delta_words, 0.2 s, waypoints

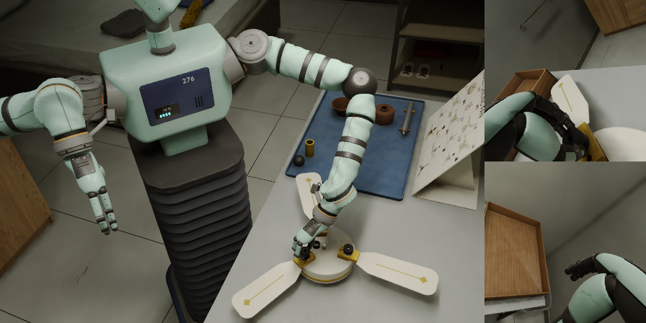R -307 602 559, 0 100 0, 38 0 -93, 81, tips 13 -10 103, 18 89 104, 3 90 105. L 71 1025 751, -3 100 3, 78 0 63, 20, tips 13 -21 104, 18 -54 105, 4 -54 105. Base. Camera 1938, -6 67 74, 100 10 0

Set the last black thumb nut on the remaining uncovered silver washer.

R right 0 L down 2 close 15t502486496i499509497m500504499 B500500500
